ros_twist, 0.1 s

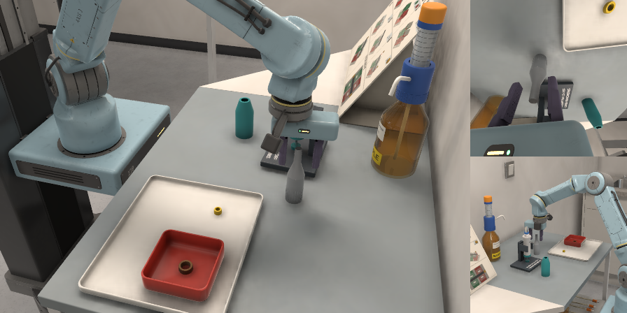R 577 -183 91, 0 -1 -100, -99 -11 0, 44. Camera 664 -800 544, -22 78 -59, 96 28 0

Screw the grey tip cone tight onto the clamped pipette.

twist: {linear: {x: 0.012, y: 0.000, z: -0.085}, angular: {x: 0.00, y: 0.00, z: 0.00}}
gripper: {position: 0.044}
